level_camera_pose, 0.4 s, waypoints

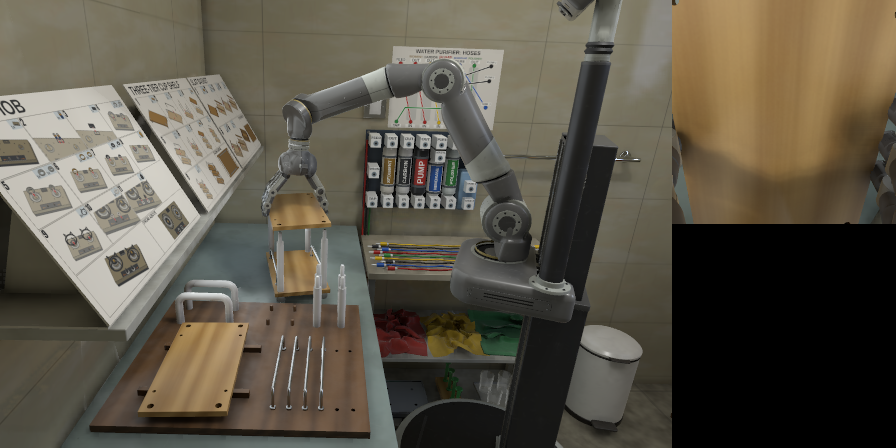R -110 410 1298, -6 100 -1, -97 -6 -22, 152, tips 0 -90 176, 30 89 178, 0 88 178, -30 88 177. Camera 647, 1 33 94, 100 -3 0
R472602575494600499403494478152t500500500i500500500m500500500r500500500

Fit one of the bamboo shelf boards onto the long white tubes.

R473605575493600498403492477141t500529507i500485505m500482505r500481505
